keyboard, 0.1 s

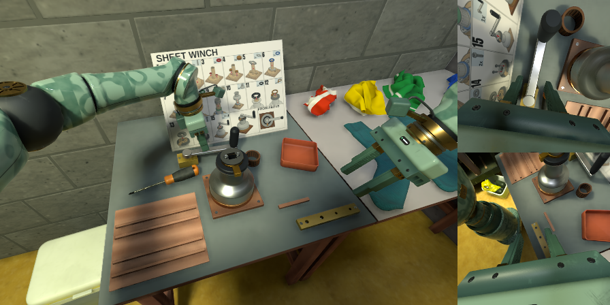R 247 342 260, -58 81 -4, -6 1 100, 44. L -76 441 478, 17 98 5, 27 0 -96, 44. Base. Head 6 46. Camera 1296, 0 72 70, 100 0 0

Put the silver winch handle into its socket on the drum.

L> d1 f6
